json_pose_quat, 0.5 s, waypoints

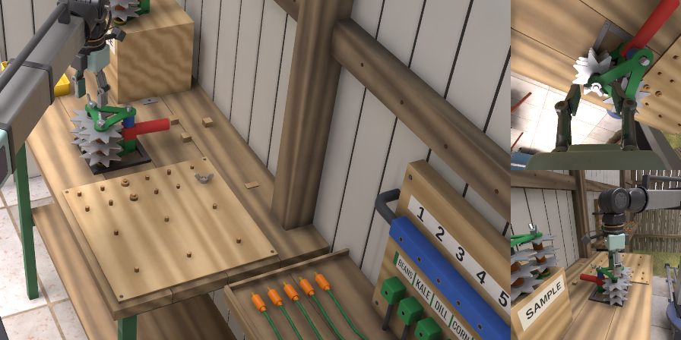R 672 -500 107, 0 0 -100, -86 -51 0, 51. Base. Camera -866 -1 1184, 67 -41 -62, -46 -88 10
{"arm": {"position": [0.672, -0.500, 0.107], "rotation": [0.001, 0.869, -0.496, 0.000], "gripper": 0.051}, "base": [0.000, 0.000, 0.000]}

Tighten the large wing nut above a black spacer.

{"arm": {"rotation": [0.001, 0.988, 0.156, -0.001], "gripper": 0.050}, "base": [0.001, 0.000, 0.000]}
